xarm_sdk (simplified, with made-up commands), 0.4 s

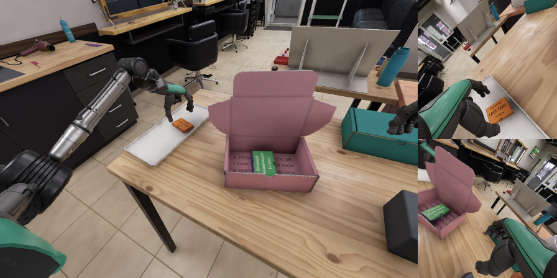R 527 -217 174, -7 16 -98, 90 43 0, 62, tips 15 8 124, 21 85 125, 4 86 125, -13 86 121, -27 88 109. L 622 353 65, 0 0 -100, -91 41 0, 69, tips 15 -5 125, 24 -89 126, 7 -89 125, -10 -41 66, -22 -39 60. Base. Head 22 33. Camera 160 33 435, 67 31 -67, 37 -93 -7
right.set_servo_cartesian([527.0, -216.9, 173.7, 179.8, -10.4, 115.7])
right.set_gripper_position(548)
right.move_thumb(14.8, 8.5, 124.5)
right.move_index(21.2, 85.3, 125.5)
right.move_middle(4.0, 85.6, 125.4)
right.move_ring(-12.6, 85.9, 121.4)
right.move_little(-27.4, 87.8, 109.2)
left.set_servo_cartesian([621.8, 353.4, 65.1, -179.7, 0.0, -114.1])
left.set_gripper_position(613)
left.move_thumb(14.9, -4.9, 124.7)
left.move_index(23.6, -89.0, 125.7)
left.move_middle(6.6, -89.1, 125.2)
left.move_ring(-10.1, -40.6, 66.0)
left.move_little(-21.6, -39.4, 59.8)
base.move(0.0, 0.0, 0.0)
head.move(21.9, 33.1)

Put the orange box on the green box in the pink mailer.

right.set_servo_cartesian([527.1, -216.9, 173.7, 179.8, -10.4, 115.7])
right.set_gripper_position(552)
right.move_thumb(14.8, 8.3, 124.4)
right.move_index(21.1, 85.5, 125.5)
right.move_middle(4.1, 86.0, 125.4)
right.move_ring(-12.6, 86.0, 121.4)
right.move_little(-27.4, 87.9, 109.2)
left.set_servo_cartesian([621.3, 354.0, 22.5, -179.8, 0.0, -114.1])
left.set_gripper_position(617)
left.move_thumb(15.0, -4.5, 124.7)
left.move_index(23.6, -89.2, 125.7)
left.move_middle(6.6, -89.2, 125.1)
left.move_ring(-10.2, -40.1, 65.5)
left.move_little(-21.3, -39.4, 59.9)
base.move(0.0, -0.1, 0.0)
